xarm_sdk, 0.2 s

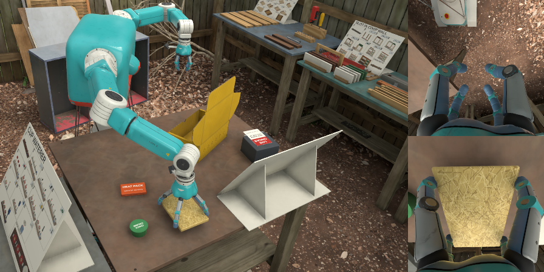R 361 -709 804, 0 0 -100, 95 -30 0, 126, tips 0 -81 118, 81 0 118, 0 83 117, -79 0 119. L 374 219 912, 0 -1 -100, -71 70 -1, 47, tips 0 30 124, 30 0 123, 0 -30 123, -31 0 123. Base. Camera 286 -1617 1706, 11 83 -55, 99 -7 9
right.set_servo_cartesian([361.4, -708.5, 804.3, 179.8, -0.1, 72.5])
right.set_gripper_position(850)
right.move_thumb(0.0, -80.8, 118.0)
right.move_index(81.0, 0.0, 117.8)
right.move_middle(0.0, 82.9, 116.7)
right.move_ring(-79.1, 0.0, 119.3)
left.set_servo_cartesian([373.6, 219.5, 911.8, -179.6, -0.2, -134.8])
left.set_gripper_position(316)
left.move_thumb(0.0, 30.2, 123.5)
left.move_index(30.1, 0.0, 123.2)
left.move_middle(0.0, -30.2, 123.2)
left.move_ring(-30.6, 0.0, 123.5)
base.move(0.0, 0.0, 0.0)

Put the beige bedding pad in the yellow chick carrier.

right.set_servo_cartesian([346.8, -662.6, 821.2, 179.9, -0.3, 59.9])
right.move_thumb(0.0, -70.4, 122.4)
right.move_index(64.5, 1.0, 123.8)
right.move_middle(0.0, 64.9, 124.4)
right.move_ring(-58.2, 1.0, 126.3)
left.set_servo_cartesian([373.4, 219.4, 911.9, -179.6, -0.2, -134.8])
left.set_gripper_position(319)
left.move_index(30.3, 0.0, 123.2)
left.move_middle(0.0, -30.8, 123.1)
left.move_ring(-30.5, 0.0, 123.5)
